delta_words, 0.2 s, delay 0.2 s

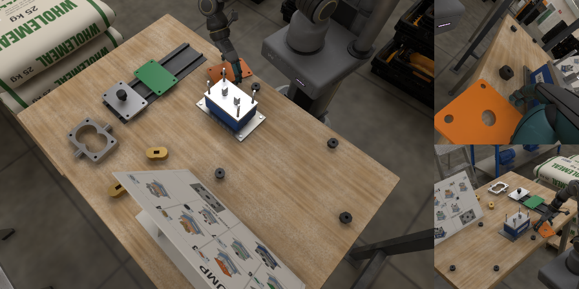R 29 739 647, 0 100 -2, 45 -2 -89, 81, tips 13 -18 99, 18 95 101, 3 97 101. Base. Camera 1603, -2 90 44, 100 2 0

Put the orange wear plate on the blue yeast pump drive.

R down 3 near 1 tipaway 0t500500500i500502499m500500500
